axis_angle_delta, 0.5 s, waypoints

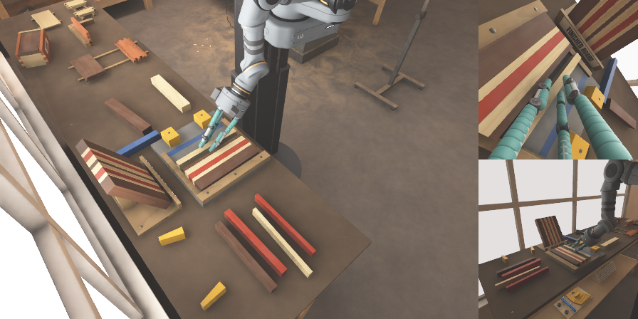R 245 -444 55, 10 -68 -72, 11 -71 69, 31. Base. Camera 916 -710 863, -54 32 -78, 51 86 0

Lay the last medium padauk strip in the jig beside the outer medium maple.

position: 0.9 -0.1 3.3; rotation: 0.87 0.49 -0.04 0.1; gripper: 3.5
base: 0.0 0.0 0.0
